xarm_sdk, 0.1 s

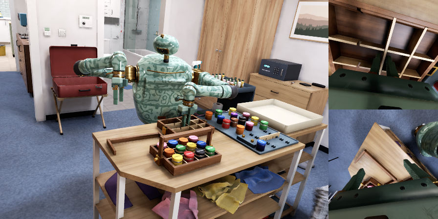R 471 -330 184, 20 1 -98, -93 31 -19, 110. L 458 66 38, 2 1 -100, -32 95 0, 17. Base. Camera 1723 -439 617, -90 26 -35, 24 97 10
right.set_servo_cartesian([471.3, -330.4, 183.6, -169.1, 4.0, -107.5])
right.set_gripper_position(850)
left.set_servo_cartesian([458.1, 65.7, 38.2, 179.9, 1.2, -161.1])
left.set_gripper_position(133)
base.move(0.0, 0.0, 0.0)

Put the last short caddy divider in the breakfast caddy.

right.set_servo_cartesian([471.1, -330.5, 183.7, -169.1, 4.0, -107.5])
left.set_servo_cartesian([459.9, 71.4, 72.6, 179.9, 1.1, -160.1])
